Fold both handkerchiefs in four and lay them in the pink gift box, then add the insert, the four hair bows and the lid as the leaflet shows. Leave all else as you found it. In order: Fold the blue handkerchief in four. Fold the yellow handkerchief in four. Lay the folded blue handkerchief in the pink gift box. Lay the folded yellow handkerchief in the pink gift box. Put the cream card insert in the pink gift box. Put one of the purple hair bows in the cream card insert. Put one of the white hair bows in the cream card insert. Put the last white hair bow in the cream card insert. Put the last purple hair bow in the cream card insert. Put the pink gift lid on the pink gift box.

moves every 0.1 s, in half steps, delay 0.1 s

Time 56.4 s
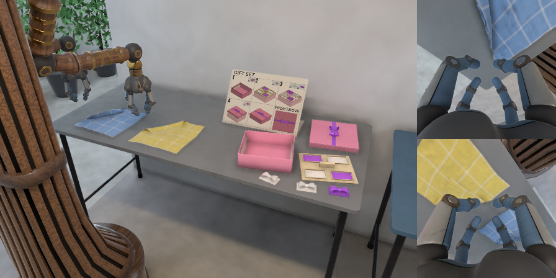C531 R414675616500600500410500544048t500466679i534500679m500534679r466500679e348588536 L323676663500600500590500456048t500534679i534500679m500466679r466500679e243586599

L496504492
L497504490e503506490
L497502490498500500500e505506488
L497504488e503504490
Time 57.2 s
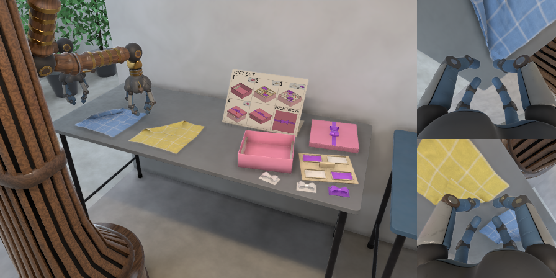C531 R414675616500600500410500544048t500466679i534500679m500534679r466500679e348588536 L321679659502600497589496455048t500534679i534500679m500466679r466500679e242587594

L495508484e503506486
L497508482498500498500e503506484
L497506480496500498500e501506482
L497506480496502498500e503506482
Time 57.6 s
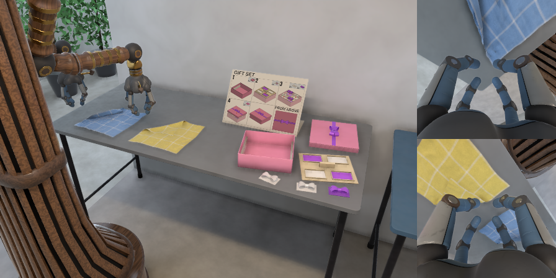C531 R414675616500600500410500544048t500466679i534500679m500534679r466500679e348588536 L320681655504600494589493455048t500534679i534500679m500466679r466500679e242588590

L497508480496502498500e503506480
L499508478496500496500e503506480
L499508478498500496500e503508478
L499508478498502496500e503508478
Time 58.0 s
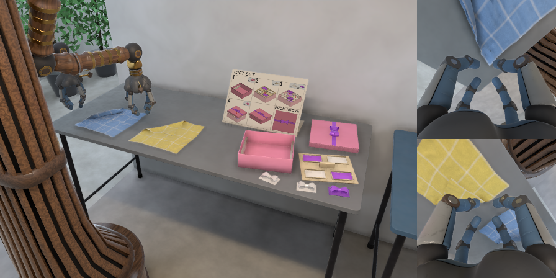C531 R414675616500600500410500544048t500466679i534500679m500534679r466500679e348588536 L319683651507599492588490455048t500534679i534500679m500466679r466500679e242590585

L499508476496502496500e505508478
L501508478496500496500e507508476
L503508476496500496500e509508476
L503508476496500496500e509508476
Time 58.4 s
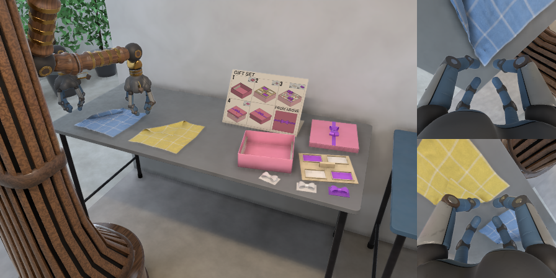C531 R414675616500600500410500544048t500466679i534500679m500534679r466500679e348588536 L319686646511599489588485454048t500534679i534500679m500466679r466500679e243591580

L503506478496502494500e509508474
L505506478498502494500e509510474
L509506476498500494500e511510475
L511506477496500494500e513508475
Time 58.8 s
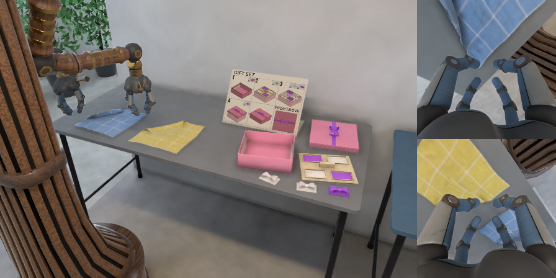C531 R414675616500600500410500544048t500466679i534500679m500534679r466500679e348588536 L320687642514598487587481454048t500534679i534500679m500466679r466500679e245593573

L511504481498502494500e515508475
L511504481498502492500e515508473
L513502481498502492500e515510473
L517502481498502492500e517510475
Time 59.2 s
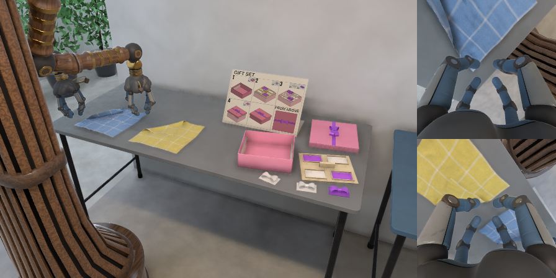C531 R414675616500600500410500544048t500466679i534500679m500534679r466500679e348588537 L323688638520597485585475453048t500534679i534500679m500466679r466500679e248595567

L517502483498500492500e519510475
L517500485498500492500e521508475
L521500487501502490500e523508477
L522498491501502490500e523508477
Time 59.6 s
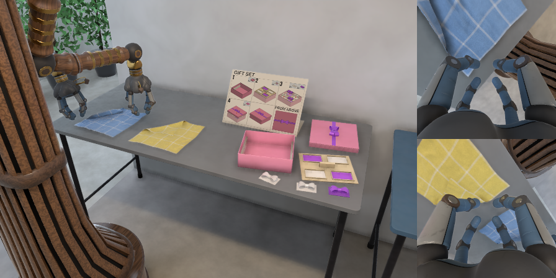C531 R414675616500600500410500544048t500466679i534500679m500534679r466500679e348588537 L327689635526595484583469453048t500534679i534500679m500466679r466500679e252596562

L520496491501500490500e523508477
L522496495503500490500e525508477
L524494497503502490500e527508481
L524494499503502490500e527508483
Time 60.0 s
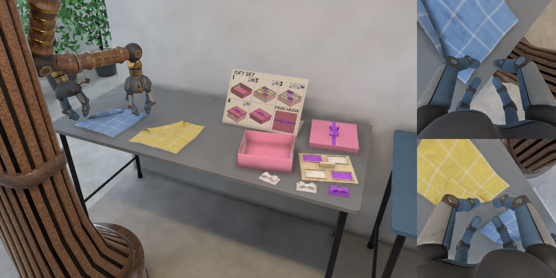C531 R414675616500600500410500544048t500466679i534500679m500534679r466500679e348587537 L332688634534593485580464452048t500534679i534500679m500466679r466500679e257598557

L526492501505500490500e527508483
L526490503505500490500e529508483
L524488507505502490500e531508486
L525488511507500488500e531508488
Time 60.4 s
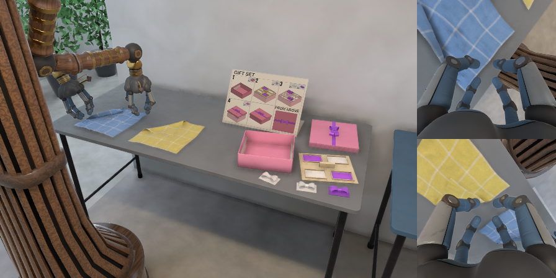C531 R414675616500600500410500544048t500466679i534500679m500534679r466500679e348588537 L338686635541590488576459449048t500534679i534500679m500466679r466500679e263600553

L527486515507500488500e531508490
L523484517507500490500e532506494
L523484521509500490500e532506494
L523484523509500490500e532506496
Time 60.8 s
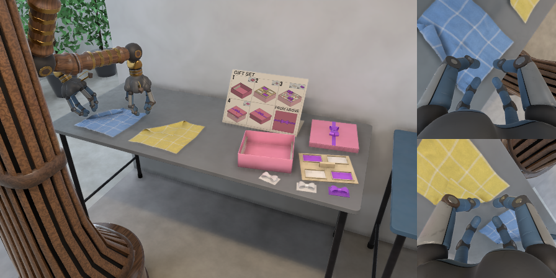C531 R414675616500600500410500544048t500466679i534500679m500534679r466500679e348588537 L343684639548587492573456448048t500534679i534500679m500466679r466500679e270601551

L521482525509502490500e530506498
L519480525511502491500e530506500
L517482525508500492500e530504500
L517484523506500492500e530504502
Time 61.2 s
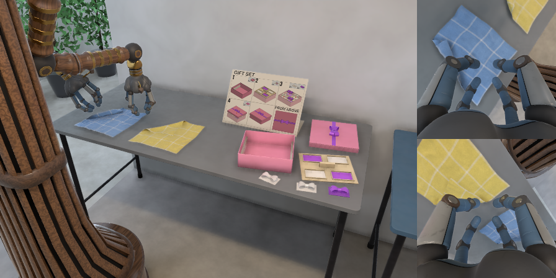C531 R414675616500600500410500544048t500466679i534500679m500534679r466500679e348588536 L348680646554584498569454444048t500534679i534500679m500466679r466500679e276602550

L517486519506502492500e528504503
L517488513506502494500e526504503
L516492507504504494500e526504503
L516494501500504494500e526504505
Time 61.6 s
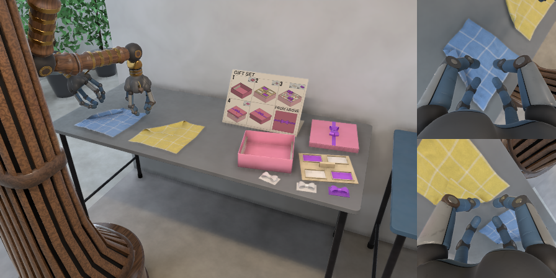C531 R414675616500600500410500544048t500466679i534500679m500534679r466500679e348588536 L352677650559581500565453440048t500534679i534500679m500466679r466500679e282603551

L516498495498504496500e524502505
L516500491498506496500e522502505
L519502487496506496500e522502505
L519502485496506498500e522502507
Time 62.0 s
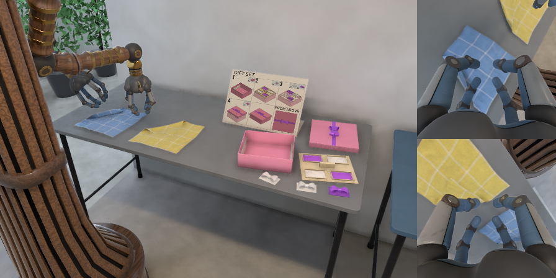C531 R414675616500600500410500544048t500466679i534500679m500534679r466500679e348588536 L356677649562579496561450439048t500534679i534500679m500466679r466500679e287604552

L519502485496508498500e522500507
L517502483496508496500e520500509
L517502485496508496500e517502511
L517500485494508496500e517502511
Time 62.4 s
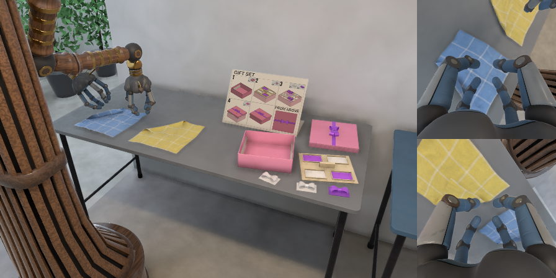C531 R414675616500600500410500544048t500466679i534500679m500534679r466500679e348588536 L359678646563577491557447437048t500534679i534500679m500466679r466500679e291604553

L515500487494508496500e517502513
L513500489496508498500e517500513
L513498491496508498500e515500513
L511498491496508496500e513500515
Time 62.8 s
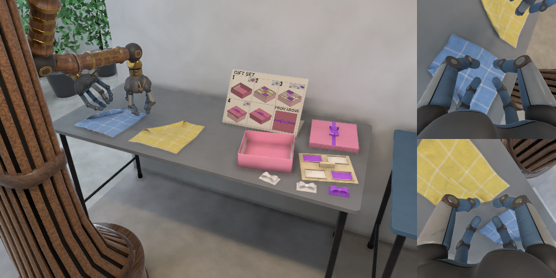C531 R414675616500600500410500544048t500466679i534500679m500534679r466500679e348587536 L362678643564575485551443436048t500534679i534500679m500466679r466500679e295604555

L508498492496508496500e513502515
L508498492498508498500e511500515
L506498494498508498500e509500514
L504498494496508496500
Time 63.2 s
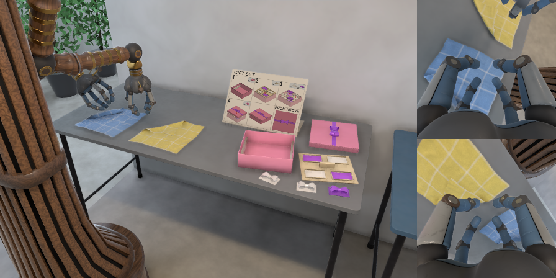C531 R414675616500600500410500544048t500466679i534500679m500534679r466500679e348587536 L364678642565573479546440434048t500534679i534500679m500466679r466500679e297604558

L502496494496508496500e507500516
L502496494498508498500
L500498494498508498500e507500514
L500498494498508498500
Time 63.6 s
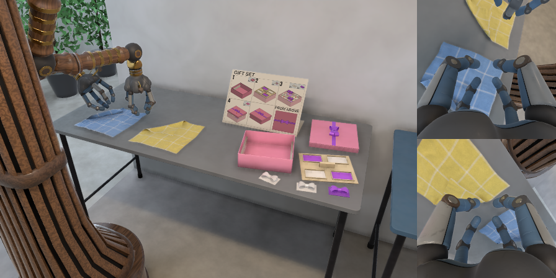C531 R414675616500600500410500544048t500466679i534500679m500534679r466500679e348588536 L365678641565571473540438433048t500534679i534500679m500466679r466500679e299604560

L496498496498506498500e505500518
L496498496496508498500e505500518
L492498498498508498500
L492498498498508498500
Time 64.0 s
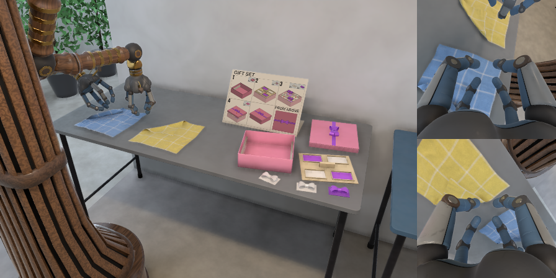C531 R414675616500600500410500544048t500466679i534500679m500534679r466500679e348588536 L364678640565569468535436432048t500534679i534500679m500466679r466500679e300604563

L494496498498510498500e499500518
L494494500500510498500
L492492504504512498500
L496488508508516498500
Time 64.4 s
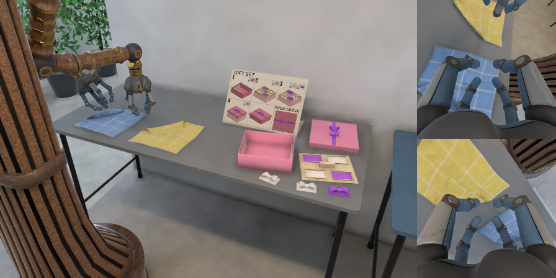C531 R414675616500600500410500544048t500466679i534500679m500534679r466500679e348588536 L362677641563568463529435430048t500534679i534500679m500466679r466500679e299604567

L497484514512518499500
L499480520516522499500
L501480524520524501500
L501480528524526503500e466494538
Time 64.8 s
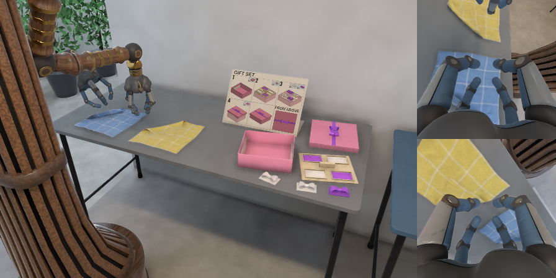C531 R414675616500600500410500544048t500466679i534500679m500534679r466500679e348588536 L361674645558572461517443420048t500534679i534500679m500466679r466500679e295604573

L501482528526528503500e456494540
L494484534534532506500e443492547
L492488532536534506500e439490547
L495492526530530506500e448490541
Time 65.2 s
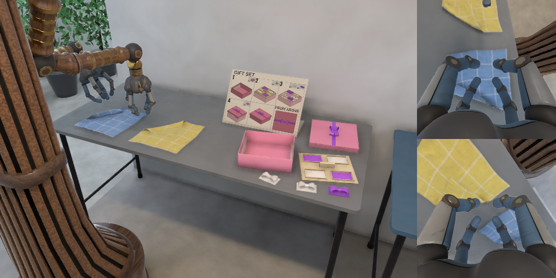C531 R414675616500600500410500544048t500466679i534500679m500534679r466500679e348587536 L360671652547581466501461408048t500534679i534500679m500466679r466500679e285602581

L495494522526528505500e454490540
L493496520526526505500e454486538
L491498516524526505500e456484536
L489500511522526505500e458484534
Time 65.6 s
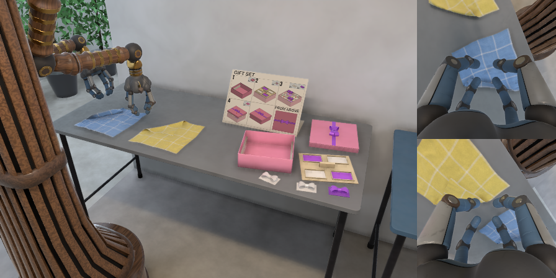C531 R414675616500600500410500544048t500466679i534500679m500534679r466500679e348587536 L358670658536589474481480404048t500534679i534500679m500466679r466500679e275600589

L489502509522524505500e458484532
L488502507520524505500e458484532
L486504503518526507500e462482532
L484506501516526507500e464480530
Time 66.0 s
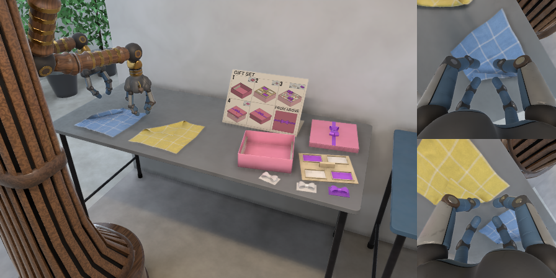C531 R414675616500600500410500544048t500466679i534500679m500534679r466500679e348588536 L355671661528594482463493407048t500534679i534500679m500466679r466500679e266596596

L484506497516524505500e464480528
L482508495514524505500e463480526
L480508493514524505500e467480526
L480510491512522505500e469480524
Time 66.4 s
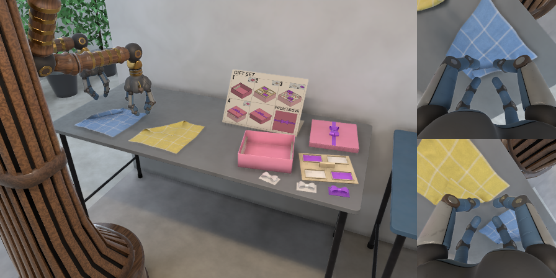C531 R414675616500600500410500544048t500466679i534500679m500534679r466500679e348588536 L351674661520597489446501416048t500534679i534500679m500466679r466500679e257591601

L478510491510522505500e471480523
L477510489510522507500e471480523
L477510487508520506500e473478521
L477512485508520504500e473478519
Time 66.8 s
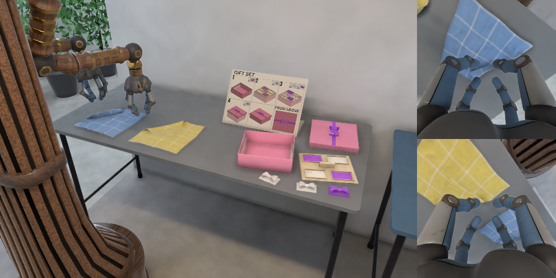C531 R414675616500600500410500544048t500466679i534500679m500534679r466500679e348588536 L346677659515599494432505426048t500534679i534500679m500466679r466500679e250587605

L475512485506520504500e473478519
L475510483506520504500e475480519
L475510483506518504500e477480517
L473512485504516506500e479482515
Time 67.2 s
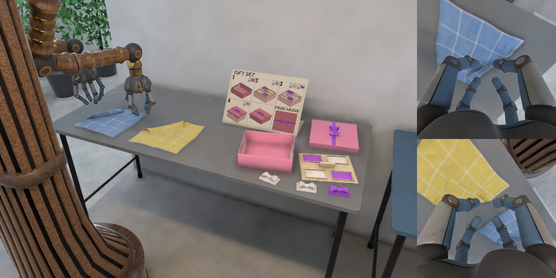C531 R414675616500600500410500544048t500466679i534500679m500534679r466500679e348588536 L340679656511599497422506438048t500534679i534500679m500466679r466500679e244582609

L473510483504516506500e481482515
L473508483504516504500e479482513
L473508485502514504500e481482513
L475510483502514504500e483482511
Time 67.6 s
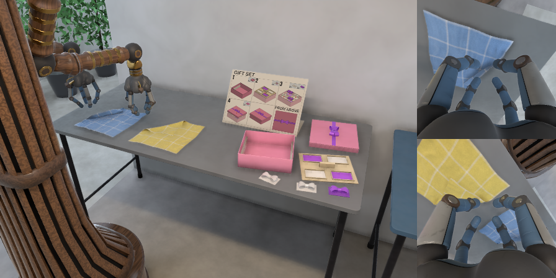C531 R414675616500600500410500544048t500466679i534500679m500534679r466500679e348588536 L333682653506600499414505449048t500534679i534500679m500466679r466500679e239578611

L475510483502514504500e485482511
L477508485502512504500e486484509
L477506485500510504500e486486509
L479506485500510502500e486486509
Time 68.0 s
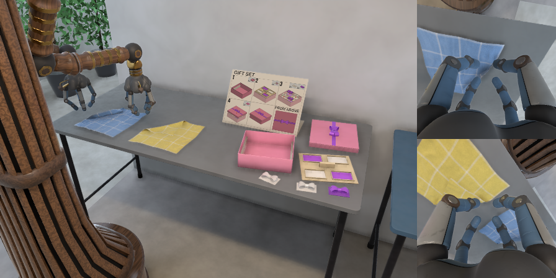C531 R414675616500600500410500544048t500466679i534500679m500534679r466500679e348588536 L328684650504600500410503457048t500534679i534500679m500466679r466500679e236575613

L481506485500510502500
L481504487500508502500
L483504487500508502500
L485502489502508502500
